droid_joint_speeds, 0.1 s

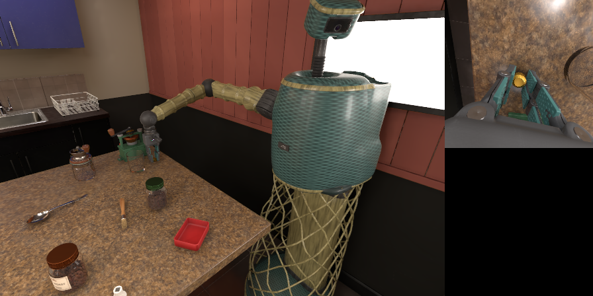R joints 129 87 39 108 89 78 -70, 581 -612 22, 0 1 -100, 100 1 0, 24. Torso joints 806. Base. Camera 916 629 637, -49 -76 -41, -84 54 0

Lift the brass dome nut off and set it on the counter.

[0.00, -0.01, 0.00, -0.01, 0.02, 0.00, -0.01, 0.67, 0.000, 0.000, 0.000, 0.00]
